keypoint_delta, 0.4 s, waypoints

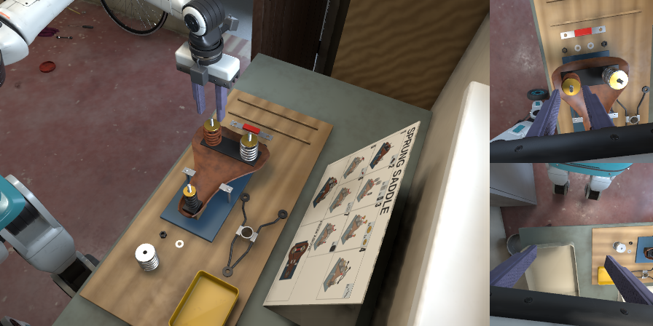R -385 481 163, 0 100 0, 61 0 79, 128. L -66 684 640, 0 100 0, 89 0 -45, 42. Base. Camera 870, 2 81 58, 100 -2 0

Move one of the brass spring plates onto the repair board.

R500500500 L500538500500501500500501500 B500500500
